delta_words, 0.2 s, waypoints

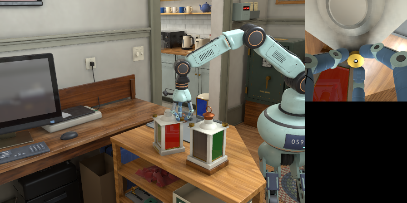R 130 509 1353, 0 100 0, 86 0 51, 24, tips 0 -20 146, 19 3 145, -15 14 146. Base. Camera 693, -1 30 95, 100 3 0

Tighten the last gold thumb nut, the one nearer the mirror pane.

R right 0 tipaway 0 open 10t500495500i504508501m494500500 B500500500
